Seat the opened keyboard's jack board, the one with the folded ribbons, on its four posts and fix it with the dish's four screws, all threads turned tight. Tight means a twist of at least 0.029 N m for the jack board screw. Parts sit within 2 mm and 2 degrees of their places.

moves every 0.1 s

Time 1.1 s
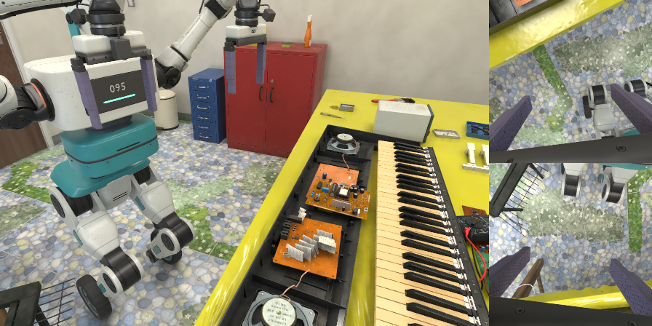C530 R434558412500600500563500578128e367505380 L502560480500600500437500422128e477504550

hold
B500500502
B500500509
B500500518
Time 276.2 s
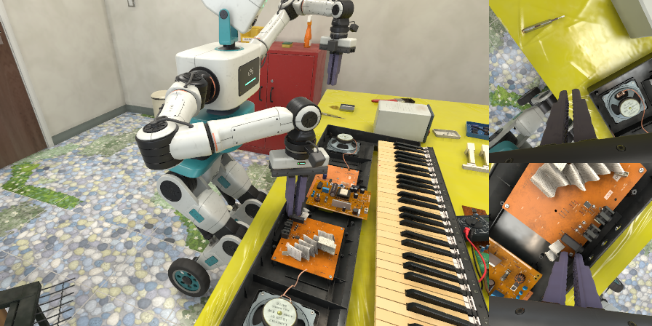C530 R532620403501600500401501490010e458564389 L588577554500600500569500428008e550510618

R497500499500452500500
R498500499500471500500
R499500499500490500500
hold
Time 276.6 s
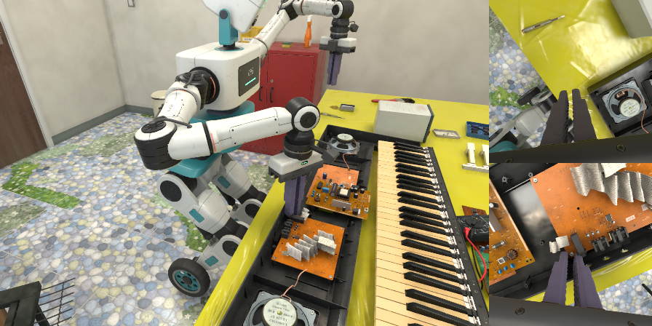C530 R531620403500600501416501446010e458564389 L588577554500600500569500428008e550510618

hold
R500500500500501500496
hold
hold
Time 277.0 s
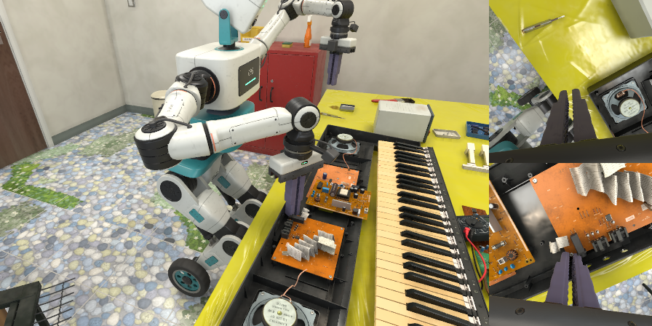C530 R531620403500600501415500447006e458564389 L588577554500600500569500428008e550510618

hold
R500500500500503500500
R501500501500521500500
R503500501500541500500
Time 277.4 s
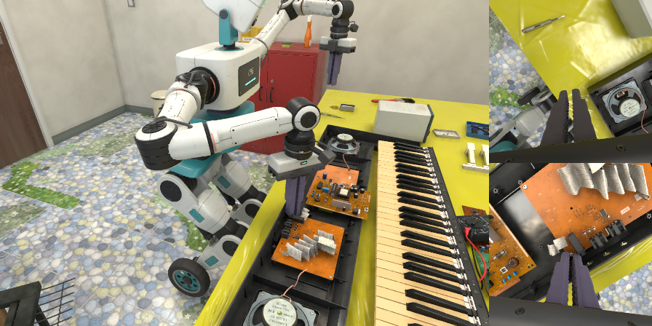C530 R531620403500600500409501459006e458564389 L588577554500600500569500428008e550510618

R504500501500550500500e505498500
R504499501500548500500e505498500
R502499500500530500500e503499500
hold
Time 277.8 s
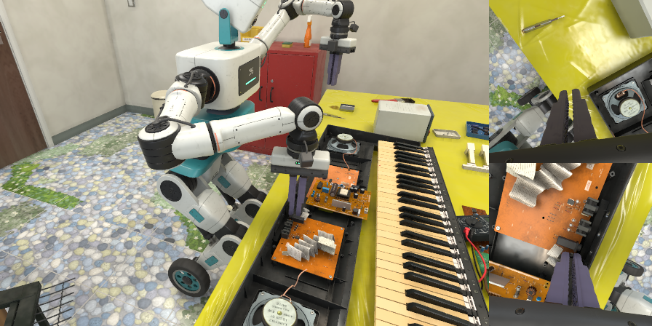C530 R533620403500600500402500521006e459564389 L588577554500600500569500428008e550510618

hold
hold
hold
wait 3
R499498501500500500504
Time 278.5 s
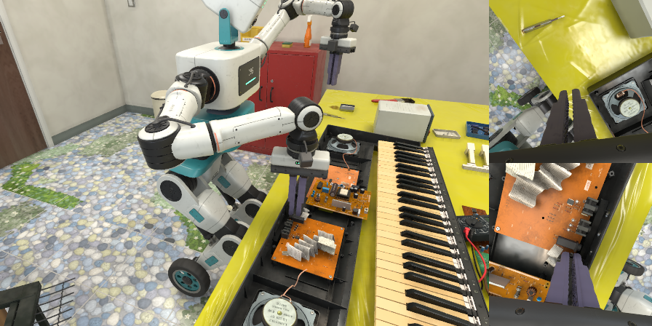C530 R533620403500600500402500522006e459564389 L588577554500600500569500428008e550510618

hold
R499499501500489500500
R497499501500468500500
R496500499500453500500
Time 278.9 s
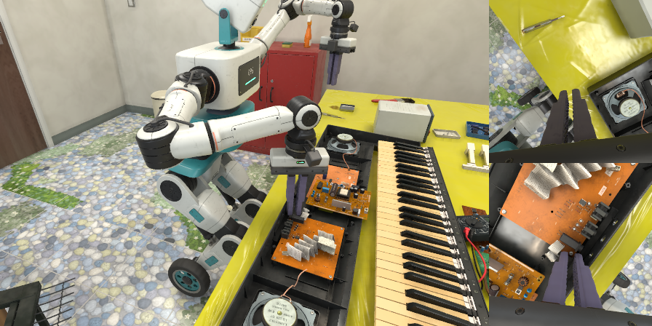C530 R532620403501600500401501490010e459564389 L588577554500600500569500428008e550510618

R496500498500449500500
R497500499500461500500
R498500500499481500500
hold
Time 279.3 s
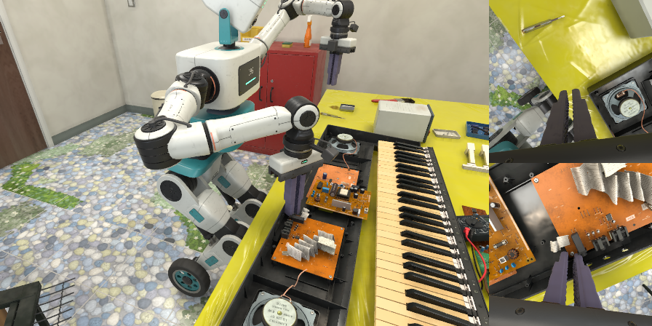C530 R531620403501600500416501446010e458564389 L588577554500600500569500428008e550510618

R499500499
hold
R499500499500501500497
hold
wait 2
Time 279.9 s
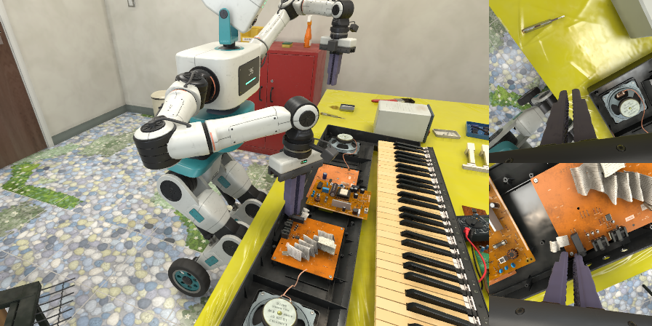C530 R531620403501600500416501447006e457564389 L588577554500600500569500428008e550510618

hold
hold
R501500500500512501500
R502500501501532501500
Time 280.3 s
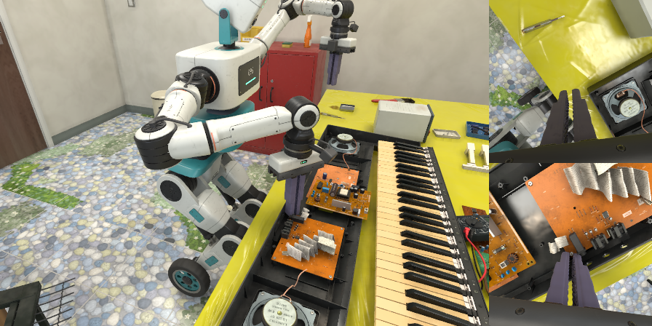C530 R531620403501600500412500453006e458564389 L588577554500600500569500428008e550510618

R503501501501547500500
R504501500500551500500e502498499
R503501500500540500500
R501500500500519500500
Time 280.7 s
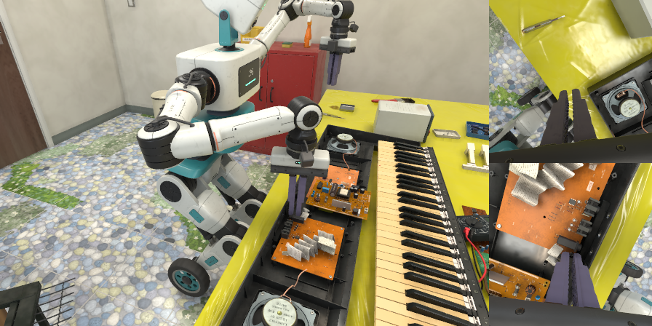C530 R533620403501600500402501521006e459564389 L588577554500600500569500428008e550511618

hold
hold
hold
R499500500500500501504
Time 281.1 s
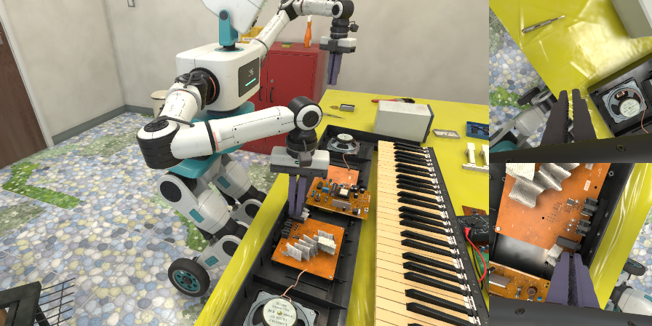C530 R533620403501600500402501522006e459564389 L588577554500600500569500428008e550511618

hold
R499500500500496500500
R498500500500478500500
R497500500500459500500
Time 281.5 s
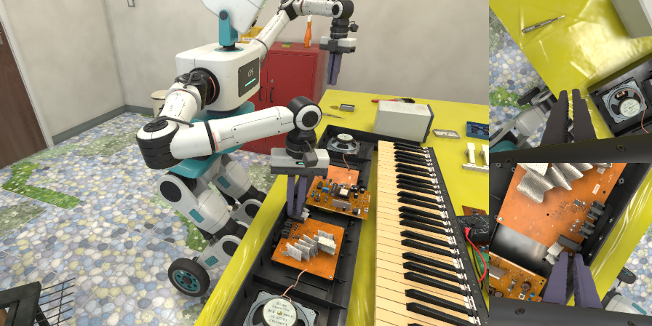C530 R532620403501600500400501508010e459564389 L588577554500600500569500428008e550511618

R496500500500450500500
R496500499500452500500
R497500499500470500500
hold
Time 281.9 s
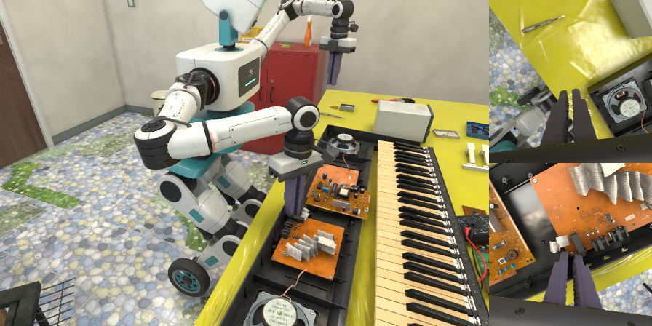C530 R531620403501600501416501446010e458564389 L588577554500600500569500428008e550511618

R499500499
hold
R499500499499501500497
hold
R500500500500500500500
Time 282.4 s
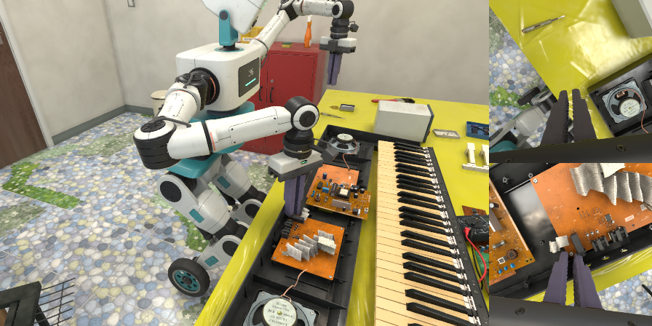C530 R531620403501600500416501447010e457564389 L588577554500600500569500428008e550511618

hold
hold
hold
R500500500500504500500
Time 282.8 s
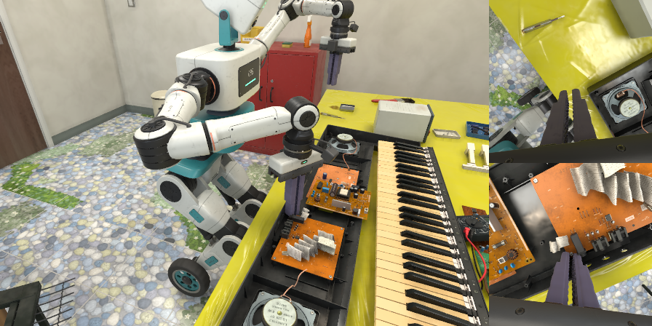C530 R531620403501600500416501446006e457564389 L588577554500600500569500428008e550511618

R501500500500522500497
R503501501500541500500
R503501501501550501500
R503501500501548501507e505499500
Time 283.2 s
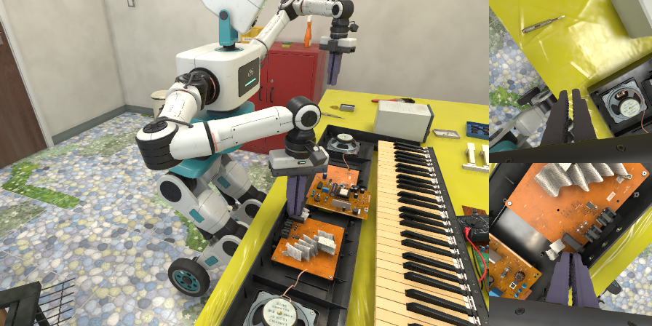C530 R532620403501600500400501496006e459564389 L588577554500600500569500428008e550511618

R502501500500529500500
R500501500499510500500
hold
hold
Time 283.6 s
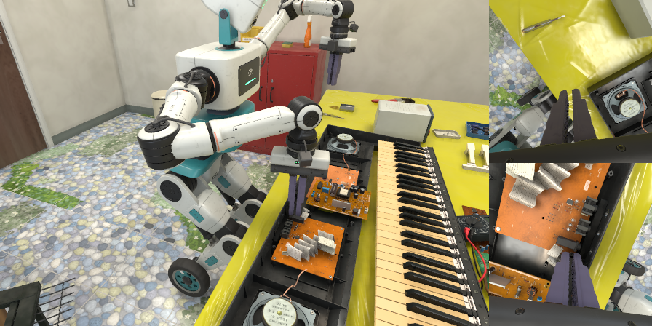C530 R533620403501600500403501522006e459564389 L588577554500600500569500428008e550510618

hold
hold
R499501500501500500510
R499501500501500500504
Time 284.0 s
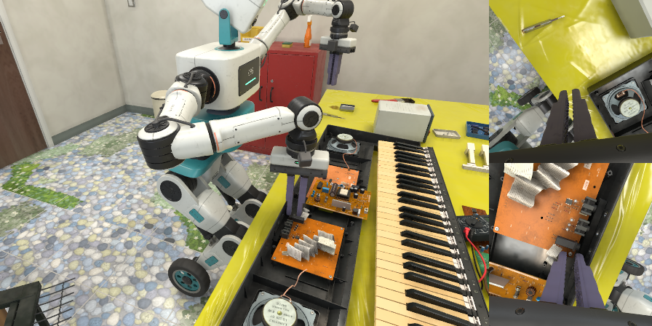C530 R532620403500600500403500522016e459564389 L588577554500600500569500428008e550510618

R501500499500488500500
R499500499499467500500
R498500499499453499500
R496499499500449500500
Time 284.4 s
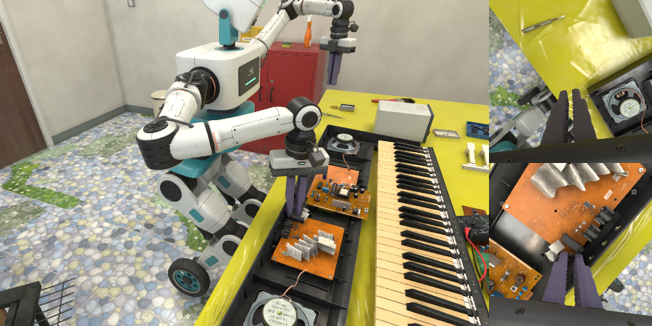C530 R532620403500600500400500490011e458564389 L588577554500600500569500428008e550510618

R497499499500460500500
R498500499500481500500
hold
R500500499500500500500
